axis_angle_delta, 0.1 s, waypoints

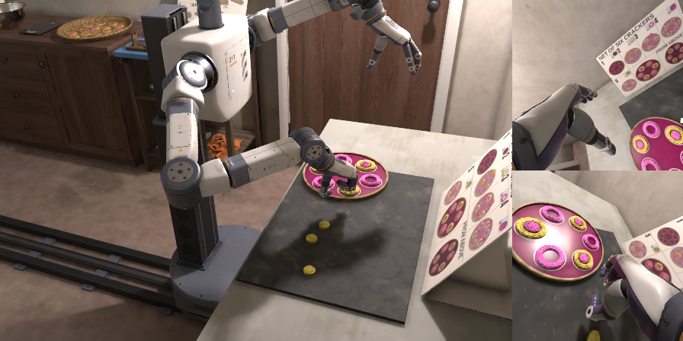R 514 -222 60, 0 0 -100, 67 74 0, 25, tips 16 19 106, 16 75 107, 6 44 74, -10 41 65, -21 39 59. L 599 -16 356, 0 0 -100, -100 0 0, 96, tips 15 12 123, 21 -106 124, 4 -106 125, -13 -107 122, -28 -104 102. Base. Camera 781 -1352 894, -35 76 -54, 92 38 -6

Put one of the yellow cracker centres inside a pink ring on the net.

right position: -0.9 -6.9 -1.6; rotation: 0.01 -0.01 -1.00 8.2; gripper: 2.5; thumb: 0.0 0.0 0.1; index: 0.0 0.0 0.0; middle: 0.0 0.0 0.0; ring: 0.0 0.0 0.0; little: 0.0 0.0 0.0
left position: 0.0 0.0 0.0
base: 0.0 0.0 0.0
